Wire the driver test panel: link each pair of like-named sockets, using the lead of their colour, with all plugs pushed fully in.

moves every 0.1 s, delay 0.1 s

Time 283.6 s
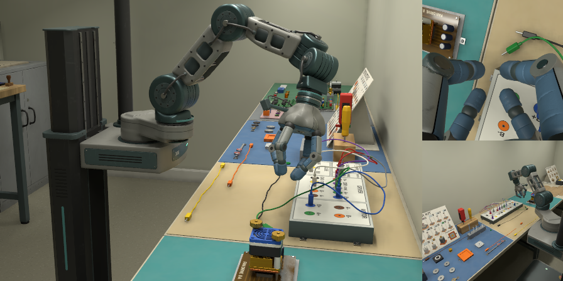C514 R547591552473590466568542560033t500474657i525500658m500526658r475500658e514508611

R497501502495516490500
R497501503496516491500
R498501502496516491500
R498501502496516491500e489496498
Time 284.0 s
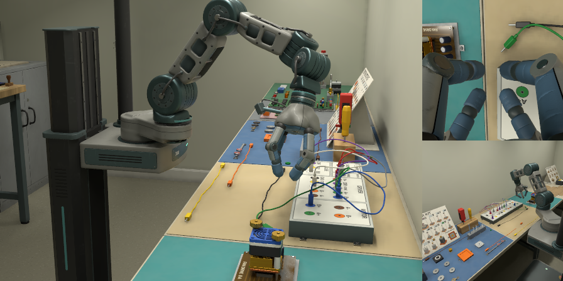C514 R546592553478591466585535538033t500474657i525500658m500526658r475500658e510505612

R497501502496517491500
R497501502496517491500
R499501502496516491500
R499501502497516490500
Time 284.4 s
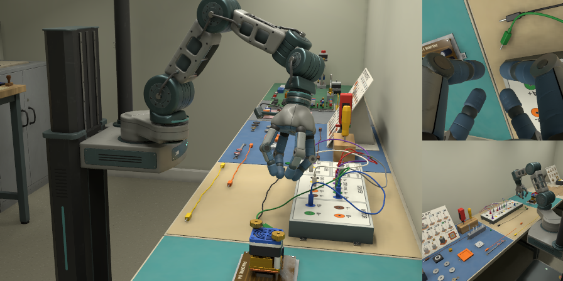C514 R545593554481592465596525513033t500474657i525500658m500526658r475500658e506503612

R497501501497516490500
R498501501497516491500
R499501502497516491500
R499501502497517491500
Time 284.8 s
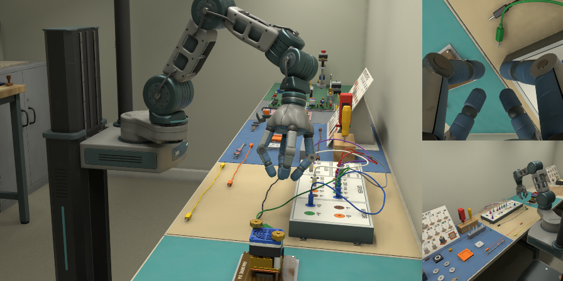C514 R545593554486592464599511489033t500474657i525500658m500526658r475500658e503501613

R499500501498517490500
R499500501498516490500
R499500501498516490500
R499501501498516491500
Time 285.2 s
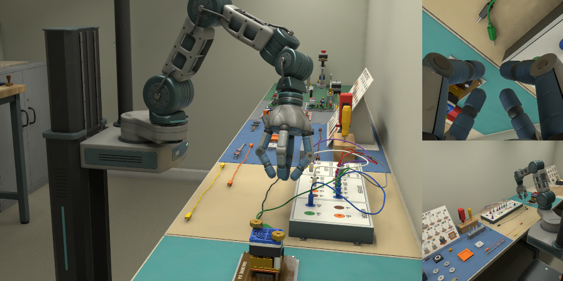C514 R544593555490593463593496464033t500474657i525500658m500526658r475500658e500499613

R499501501498516491500
R500500501498517490500
R499500501499517490500
R499500500499516490500
